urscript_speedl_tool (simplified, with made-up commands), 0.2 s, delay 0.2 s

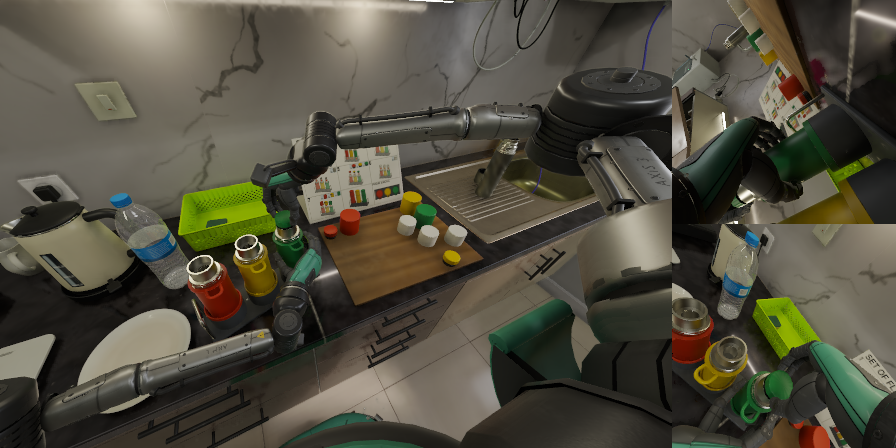R -112 327 389, -1 100 -1, -77 0 64, 37, tips 15 20 124, 24 72 125, 6 72 125, -10 43 56, -22 42 51. L -106 435 384, -57 8 82, -82 0 -57, 62, tips 15 -7 124, 21 -83 125, 4 -84 125, -13 -84 122, -27 -83 109. Base. Head -23 40. Camera 551, 1 67 74, 100 -1 0

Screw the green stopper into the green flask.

right: speedl(in_tool([0.002, 0.003, 0.002, 0.00, 0.01, 1.87]), a=5)
right: rq_move(195)
right: set_thumb([0.000, 0.000, 0.000])
right: set_index([0.000, 0.000, 0.000])
right: set_middle([0.000, 0.000, 0.000])
right: set_ring([0.000, 0.000, 0.000])
right: set_little([0.000, 0.000, 0.000])
left: speedl(in_tool([0.001, 0.002, 0.001, 0.00, 0.00, 0.00]), a=5)
left: rq_move(133)
left: set_thumb([0.000, -0.017, -0.008])
left: set_index([0.000, 0.011, -0.003])
left: set_middle([0.000, 0.008, -0.003])
left: set_ring([0.003, 0.005, 0.000])
left: set_little([0.000, 0.000, 0.000])
set_base([0.000, 0.000, 0.00])
set_head([0.00, 0.00])
